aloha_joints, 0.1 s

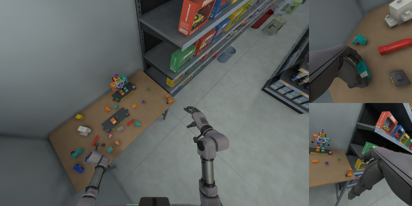R joints -21 4 136 20 -58 0, 404 -213 330, 31 29 -90, 93 8 35, 96, tips 15 -12 123, 26 105 124, 5 106 125, -16 106 122, -40 102 103. L joints -25 16 74 -25 -60 118, 169 503 16, 0 0 -100, 13 -99 0, 54, tips 15 -10 124, 23 -80 125, 5 -79 125, -11 -40 66, -27 -38 59. Torso joints 670. Base. Head 0 66. Camera 219 0 980, 41 0 -91, 0 -100 0
[-0.431, 0.279, 1.287, -0.433, -1.046, 2.063, 0.56, 0.015, -0.010, 0.124, 0.023, -0.080, 0.125, 0.005, -0.079, 0.125, -0.011, -0.040, 0.066, -0.027, -0.038, 0.059, -0.369, 0.069, 2.373, 0.352, -1.006, -0.004, 1.00, 0.015, -0.012, 0.123, 0.026, 0.105, 0.124, 0.005, 0.106, 0.125, -0.016, 0.106, 0.122, -0.040, 0.102, 0.103, 0.670, 0.000, 0.000, 0.000, 0.001, 1.153]

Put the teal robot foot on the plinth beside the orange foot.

[-0.434, 0.280, 1.292, -0.431, -1.049, 2.062, 0.39, 0.015, -0.022, 0.124, 0.023, -0.076, 0.125, 0.005, -0.077, 0.125, -0.011, -0.040, 0.064, -0.027, -0.038, 0.058, -0.369, 0.069, 2.373, 0.352, -1.006, -0.004, 1.00, 0.015, -0.012, 0.123, 0.026, 0.105, 0.124, 0.005, 0.106, 0.125, -0.016, 0.106, 0.122, -0.040, 0.102, 0.103, 0.670, 0.000, 0.000, 0.000, 0.001, 1.153]
